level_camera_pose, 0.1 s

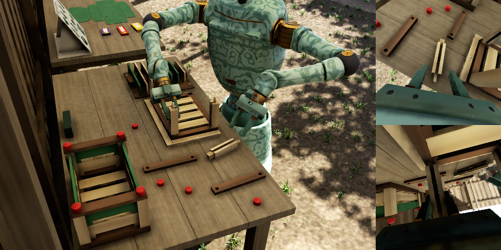R -56 763 1113, 30 52 -80, 94 0 35, 29. L 188 798 1078, -52 76 -39, -60 0 80, 54. Base. Camera 869, 0 59 81, 100 0 0
R486691528530552420594500535029 L547700520448576461440500580054 B500500500

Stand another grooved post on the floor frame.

R486692528530552420594499535000 L545702518
